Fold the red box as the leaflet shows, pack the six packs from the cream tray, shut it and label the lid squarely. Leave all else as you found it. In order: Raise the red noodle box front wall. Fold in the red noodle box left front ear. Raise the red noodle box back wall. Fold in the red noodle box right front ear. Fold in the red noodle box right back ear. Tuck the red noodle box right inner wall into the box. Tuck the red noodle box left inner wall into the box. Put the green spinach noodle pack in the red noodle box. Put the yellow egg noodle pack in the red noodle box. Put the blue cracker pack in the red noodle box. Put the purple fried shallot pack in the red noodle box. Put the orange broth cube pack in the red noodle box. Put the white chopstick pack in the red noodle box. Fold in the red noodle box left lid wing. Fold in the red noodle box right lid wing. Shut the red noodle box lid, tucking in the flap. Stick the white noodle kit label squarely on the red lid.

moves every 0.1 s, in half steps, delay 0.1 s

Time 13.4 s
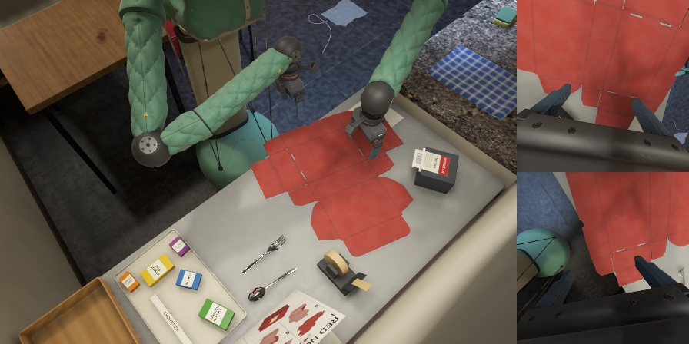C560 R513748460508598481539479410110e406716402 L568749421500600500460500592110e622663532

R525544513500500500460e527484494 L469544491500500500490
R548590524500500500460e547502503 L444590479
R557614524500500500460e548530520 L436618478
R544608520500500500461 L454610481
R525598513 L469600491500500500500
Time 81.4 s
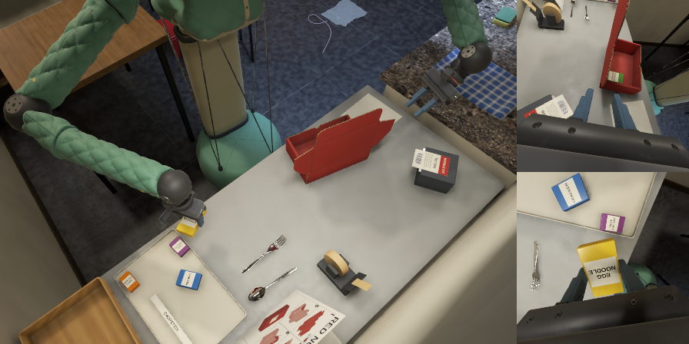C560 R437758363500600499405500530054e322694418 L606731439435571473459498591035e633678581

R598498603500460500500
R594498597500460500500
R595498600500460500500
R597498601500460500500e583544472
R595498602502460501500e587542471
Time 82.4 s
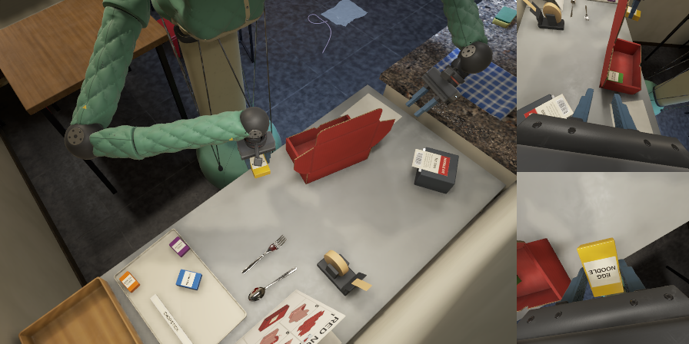C560 R492758414500600499408499462054e364715406 L606731440435571473459498591035e633678581

R624498547e642536487
R628498538
R630496532
R625500530
R600518525
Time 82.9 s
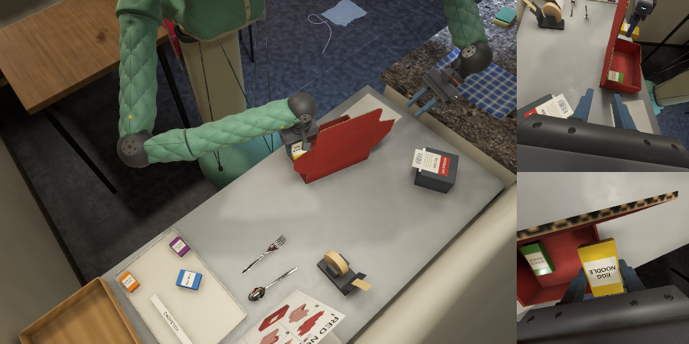C560 R526759424499600500408499460054e399722405 L606731440435571473459498591035e633678581

R572536519
R533530508
R508510501
R496498500
hold
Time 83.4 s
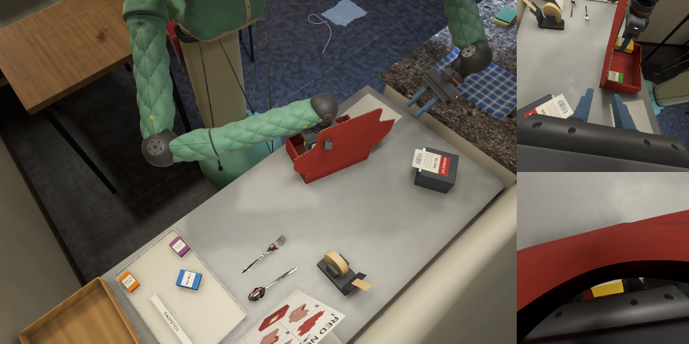C560 R533764425500600499408500460054e409725407 L606731440435571473459498591035e633677582

R497498501500498500500
hold
R497516501e508502501
R496550500e503514508
R496578500e502526516
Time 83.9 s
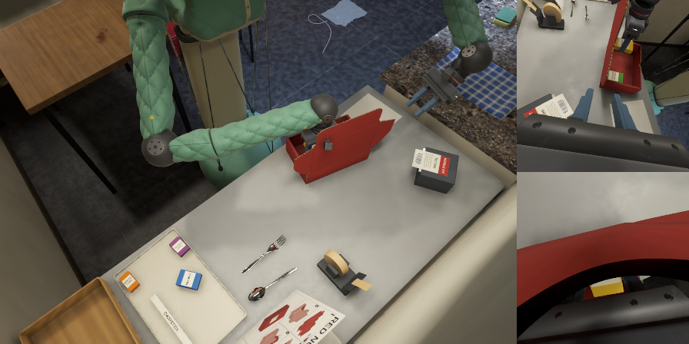C560 R533769426500600499409499459054e408726408 L606731440435571472459498591035e633678582

R496588498e502532521
R498576499
R497554501
R497528501
R497512501
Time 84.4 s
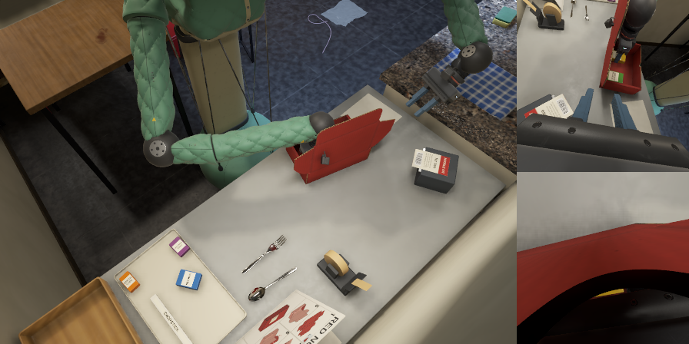C560 R533786425500600499409500459054e407732412 L606731440435571473459498591035e633678582

hold
hold
R499500502500500500510
hold
hold
R499490502498500499500
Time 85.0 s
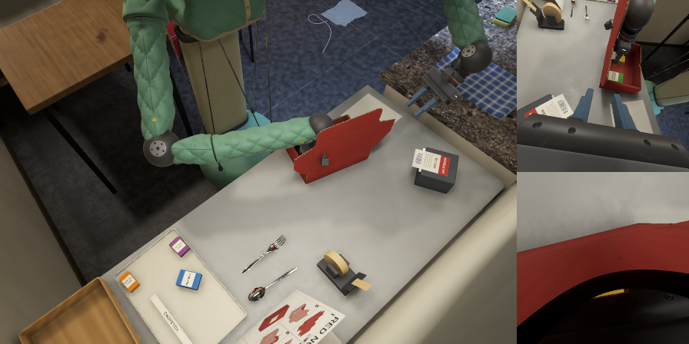C560 R533787425500600500409500459064e407733412 L606731440435571473459498591035e633678581

R498452504
R498412505
R498388505e521460477
R489388504
R456408496500496500500
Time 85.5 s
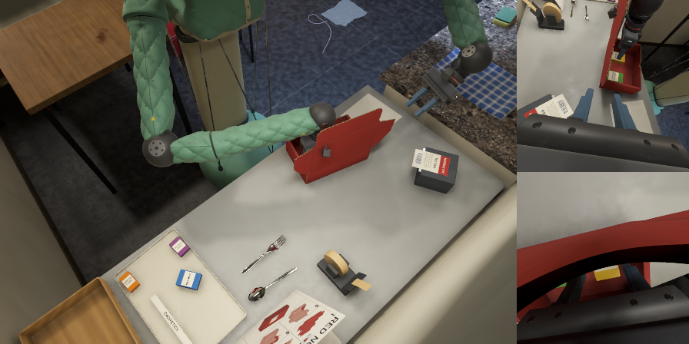C560 R533769426501600499409500459064e408726408 L606731440435571473459498591035e633677582

R420432484501492503500
R387464473502490501500
R370488468502490501500
R359500463500490500500e366470497
R367498460500488500500
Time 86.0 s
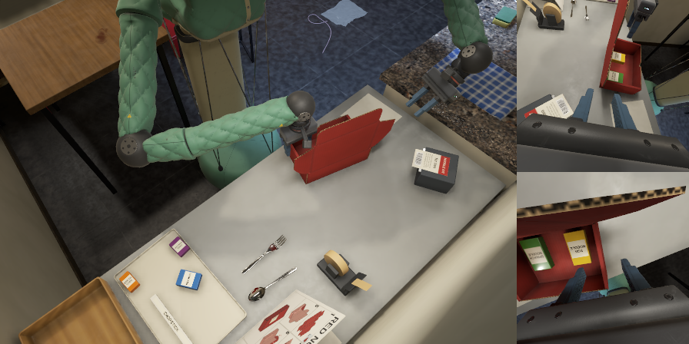C560 R509758420500600499412500453064e381718404 L606731440435571473459498591035e633678582

R373500445502482501500
R384500430501478503500
R398502410499474502500
R411500396500470500500
R419500387500468500500e441452504
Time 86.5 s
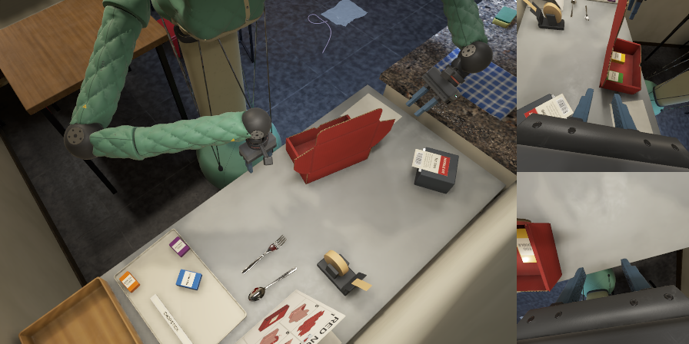C560 R478759400500600499424500435064e351707407 L606731440435571472459498591035e633678582

R423500384500468500500
R425500385500468500500
R425500385500468500500
R426500386499468502500
R426500386497468501500
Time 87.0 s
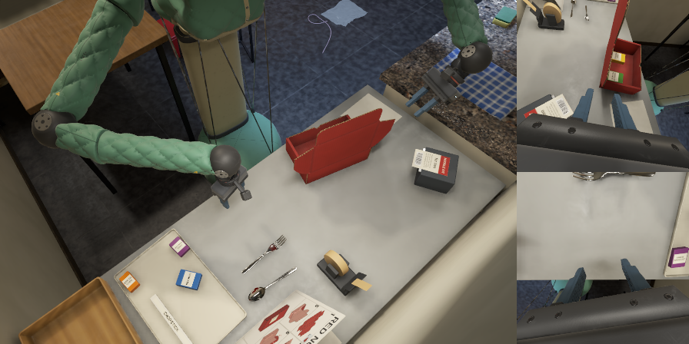C560 R460759372500600500444500417064e338696409 L606731440435571473459498591035e633678581

R427498384498466499500e493478497
R425498383500466500500
R426500386500468500500
R426506386497470501500
R434520398497476501500
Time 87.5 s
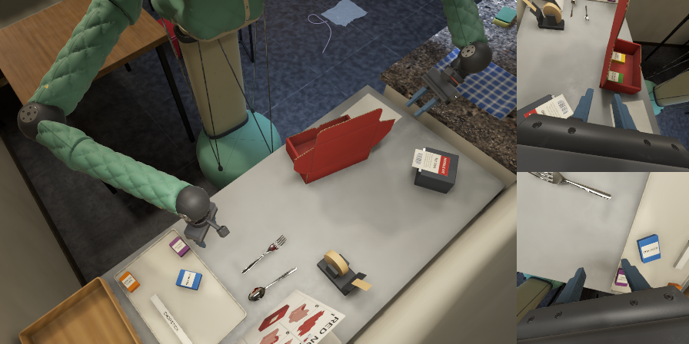C560 R441760342500600500470501405064e334691409 L606731440435571473459498591035e633678581

R445540414497484501500
R455556429497492501500
R464560444e536522488
R479540469
R493514490
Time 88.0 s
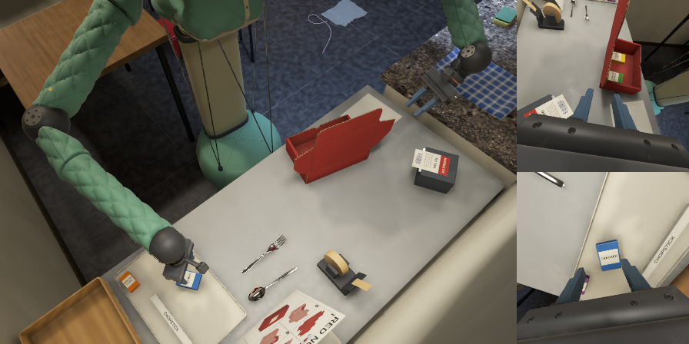C560 R429773321500600500480500402064e338694408 L606731439435571473459498591035e633678582

R501498503
R502496505500500500500
hold
hold
R500524500500502500500
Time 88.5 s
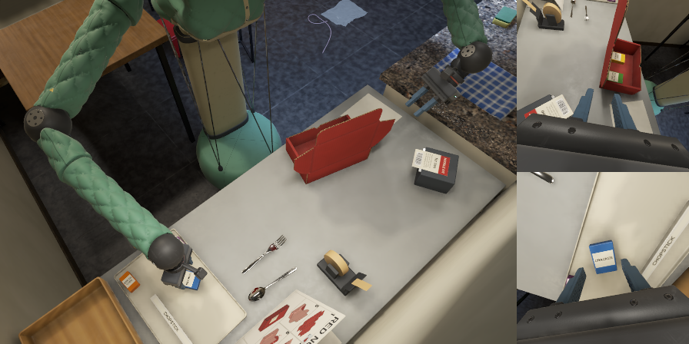C560 R429773321500600500480500402064e338694408 L606731440435571473459498591035e633678582

R501550498500504500500
R502562501
R502548501
R500530504
hold
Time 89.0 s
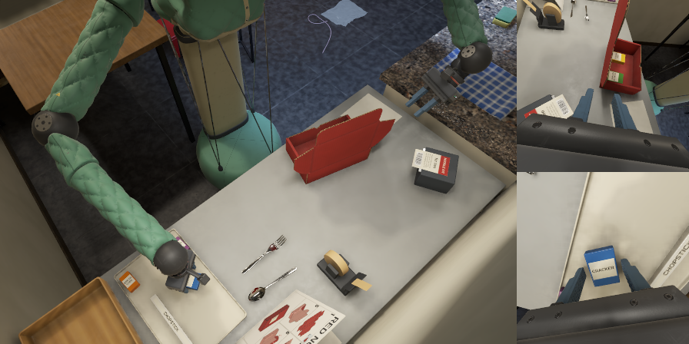C560 R429786320500600500479500402064e341700408 L606731439435571473459498591035e633678582

hold
hold
R499496502500500500481
hold
hold
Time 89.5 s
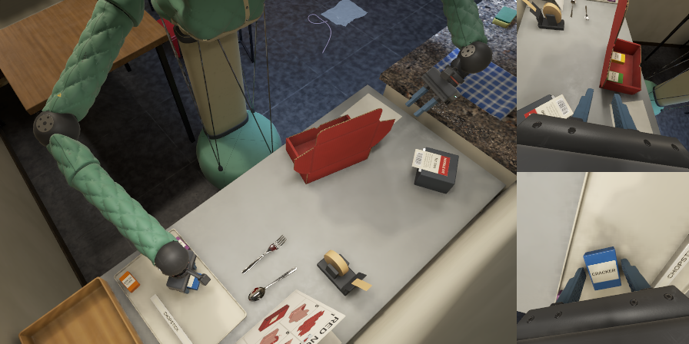C560 R429786320500600500479500402049e341700408 L606731440435571473459498591035e633678582

hold
hold
hold
R499444502
R500390504
R506362516500504500500e489454491
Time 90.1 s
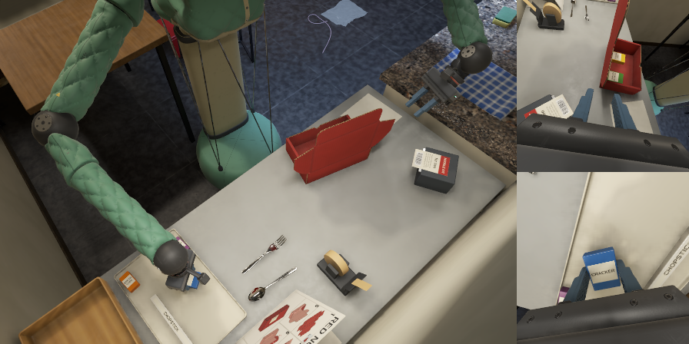C560 R429776320500600499478499402049e339696408 L606731439435571473459498591035e633678582

R520380539500510500500
R542414572500520500500
R562454600502528501500
R574482619502534501500
R577494622501534498500e517520497
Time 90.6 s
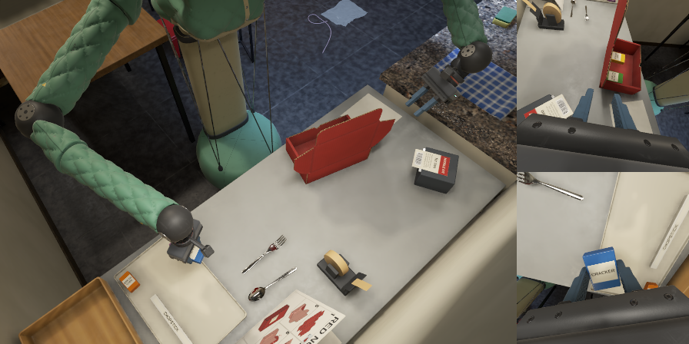C560 R440757339499600499460499408049e334691409 L606731440435571473459498591035e633678582

R578500625501534498500e522522495
R578498625501536498500e530526492
R576498624503536499500e537532490
R576498624503534499500e544536489
R574498623502534501500e551540488
